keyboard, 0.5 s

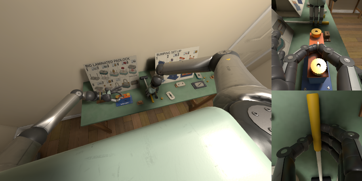R 137 730 399, -6 100 2, -97 -5 -24, 12, tips 0 -15 144, 23 15 146, 0 15 146, -23 15 147. L -115 648 344, 94 30 18, 18 3 -98, 0, tips 0 9 143, 23 -78 145, 0 -4 144, -23 -78 145. Base. Head -16 58. Camera 1600, 0 85 52, 100 0 0

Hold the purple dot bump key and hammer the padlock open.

R> d8 r6 w3 k3 q1 j18 x12
